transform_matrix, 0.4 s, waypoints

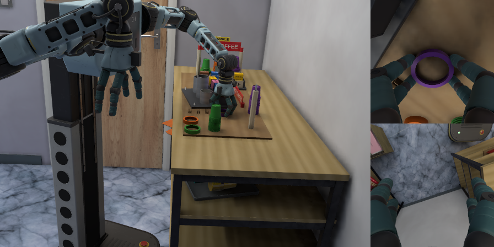R 319 -411 308, 0 0 -100, 0 100 0, 112, tips 19 -66 131, 19 66 131, -19 66 131, -19 -66 131. L 387 384 23, 0 0 -100, 94 -33 0, 48, tips 19 32 131, 19 -33 131, -19 -32 131, -19 33 131. Base. Camera 750 -1176 619, -30 87 -39, 94 35 6
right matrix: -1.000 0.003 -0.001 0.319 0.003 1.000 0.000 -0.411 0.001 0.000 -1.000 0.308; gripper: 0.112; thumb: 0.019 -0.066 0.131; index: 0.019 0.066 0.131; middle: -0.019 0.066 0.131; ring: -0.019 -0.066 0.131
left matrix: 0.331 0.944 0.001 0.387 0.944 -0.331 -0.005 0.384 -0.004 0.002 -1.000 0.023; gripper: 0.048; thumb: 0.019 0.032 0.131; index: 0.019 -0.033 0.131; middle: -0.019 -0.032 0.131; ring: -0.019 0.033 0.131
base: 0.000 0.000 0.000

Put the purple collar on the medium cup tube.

right matrix: -1.000 0.003 -0.001 0.319 0.003 1.000 0.000 -0.411 0.001 0.000 -1.000 0.309
left matrix: 0.322 0.947 -0.001 0.379 0.947 -0.322 -0.004 0.393 -0.004 0.001 -1.000 0.078; gripper: 0.034; thumb: 0.019 0.024 0.129; index: 0.019 -0.019 0.129; middle: -0.019 -0.019 0.128; ring: -0.019 0.019 0.129
